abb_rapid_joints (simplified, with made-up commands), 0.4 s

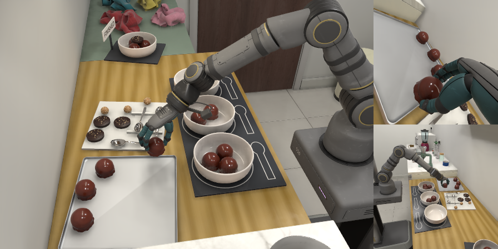R joints 11 30 -5 98 71 28 -92, 598 -57 71, 17 5 -98, 93 32 18, 41, tips 13 13 105, 18 67 105, 4 66 105. Torso joints 488. Base. Camera 625 615 697, -13 -76 -64, -99 16 0
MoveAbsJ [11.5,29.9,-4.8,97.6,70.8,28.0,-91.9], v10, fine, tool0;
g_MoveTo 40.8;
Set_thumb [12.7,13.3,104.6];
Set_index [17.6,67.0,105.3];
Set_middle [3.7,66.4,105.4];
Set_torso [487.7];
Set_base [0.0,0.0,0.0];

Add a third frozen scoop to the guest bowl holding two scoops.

MoveAbsJ [22.5,17.8,-8.3,110.4,67.2,44.6,-104.7], v300, fine, tool0;
g_MoveTo 25.9;
Set_thumb [12.8,19.5,103.7];
Set_index [17.3,62.8,105.1];
Set_middle [3.9,63.8,105.0];
Set_base [-0.1,0.0,0.0];
